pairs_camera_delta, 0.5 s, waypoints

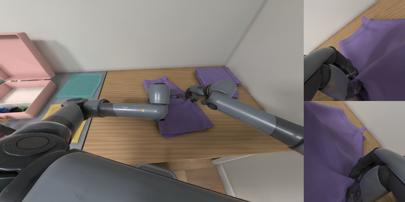R 243 -13 646, -2 54 84, -49 -74 46, 17, tips 18 33 122, 25 65 124, 6 68 124, -14 68 121. L 20 7 588, 0 61 79, 23 77 -59, 2, tips 16 -40 122, 24 -58 125, 6 -59 125, -13 -52 121. Base. Head 14 52. Camera 519, 0 -61 -79

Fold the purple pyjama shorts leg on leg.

R: position x=-1 y=-1 z=+2 rotation rx=+0.5 ry=+0.0 rz=+0.0 grip=+15 thumb thumb_x=-1 thumb_y=-12 thumb_z=+2 index index_x=+0 index_y=+4 index_z=+1 middle middle_x=+0 middle_y=+1 middle_z=+0 ring ring_x=+0 ring_y=+0 ring_z=+0 | L: grip=-2 thumb thumb_x=+6 thumb_y=-33 thumb_z=-18 index index_x=-2 index_y=+22 index_z=-10 middle middle_x=+0 middle_y=+13 middle_z=-6 ring ring_x=+0 ring_y=+0 ring_z=-1 | base forward=+0 left=+0 turn_left=+0.0 | head pan=+0.1 tilt=+0.0
